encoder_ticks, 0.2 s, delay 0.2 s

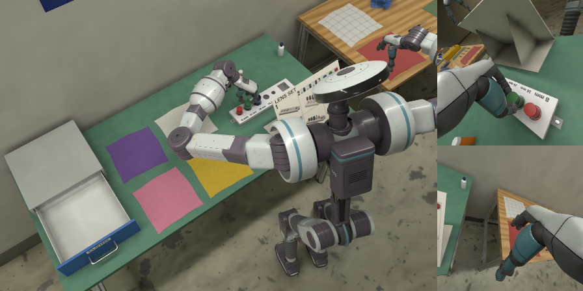R joints 70 107 -50 131 71 -53 47, 518 -502 282, 0 0 -100, 99 -15 0, 119, tips 21 -14 152, 30 130 154, 6 130 155. L joints 76 49 -59 101 99 -78 -65, 625 163 84, 0 0 -100, 29 96 0, 18, tips 22 -32 153, 23 -84 155, 9 -56 78. Torso joints 472. Base. Camera -620 606 1742, 52 -11 -85, -28 -96 -5
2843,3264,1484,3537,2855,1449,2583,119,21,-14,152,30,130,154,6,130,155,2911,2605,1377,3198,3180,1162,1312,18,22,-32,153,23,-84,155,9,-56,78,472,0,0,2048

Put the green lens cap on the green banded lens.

2843,3264,1485,3537,2855,1448,2583,119,21,-14,152,30,130,154,6,130,155,2907,2603,1376,3194,3177,1165,1308,2,22,-39,152,23,-78,153,9,-56,78,472,0,0,2048
